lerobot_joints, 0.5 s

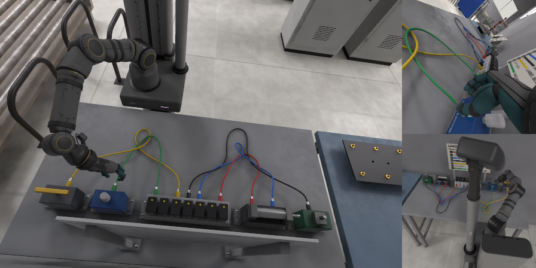R joints 37 52 42 68 6 66 -101, 571 -3 95, 13 0 -99, 3 100 0, 29, tips 13 18 104, 20 60 105, 5 61 105. Torso joints 538. Base. Camera 805 242 825, -52 6 -85, -6 99 11
{"j1.pos": 36.6, "j2.pos": 52.0, "j3.pos": 42.4, "j4.pos": 67.8, "j5.pos": 6.0, "j6.pos": 66.4, "j7.pos": -101.2, "grip.pos": 36, "thumb_x.pos": 12.7, "thumb_y.pos": 18.5, "thumb_z.pos": 104.3, "index_x.pos": 20.2, "index_y.pos": 60.2, "index_z.pos": 105.1, "middle_x.pos": 5.5, "middle_y.pos": 60.6, "middle_z.pos": 105.4, "t1.pos": 538.4, "forward.pos": 0.0, "left.pos": 0.0, "turn_left.pos": 0.0}

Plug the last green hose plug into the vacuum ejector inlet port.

{"j1.pos": 58.9, "j2.pos": 25.8, "j3.pos": 53.2, "j4.pos": 98.7, "j5.pos": 19.0, "j6.pos": 65.0, "j7.pos": -107.8, "grip.pos": 37, "thumb_x.pos": 12.9, "thumb_y.pos": 17.6, "thumb_z.pos": 104.5, "index_x.pos": 20.1, "index_y.pos": 60.5, "index_z.pos": 105.3, "middle_x.pos": 5.3, "middle_y.pos": 61.1, "middle_z.pos": 105.0, "t1.pos": 538.4, "forward.pos": -0.1, "left.pos": 0.0, "turn_left.pos": 0.0}
